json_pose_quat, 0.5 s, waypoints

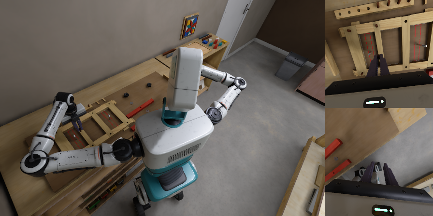R 358 -300 156, 0 0 -100, -43 -90 0, 35. L 386 412 115, 1 1 -100, 30 -95 0, 9. Base. Camera -275 293 984, 54 -36 -76, -45 -89 11
{"right": {"position": [0.358, -0.300, 0.156], "rotation": [0.001, -0.976, 0.218, 0.000], "gripper": 0.035}, "left": {"position": [0.386, 0.412, 0.115], "rotation": [0.003, -0.988, -0.154, -0.006], "gripper": 0.009}, "base": [0.000, 0.000, 0.000]}

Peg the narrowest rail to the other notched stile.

{"right": {"position": [0.359, -0.300, 0.156], "rotation": [0.000, -0.976, 0.218, -0.001]}, "left": {"position": [0.295, 0.374, 0.094], "rotation": [0.000, -0.988, -0.154, 0.001], "gripper": 0.000}}
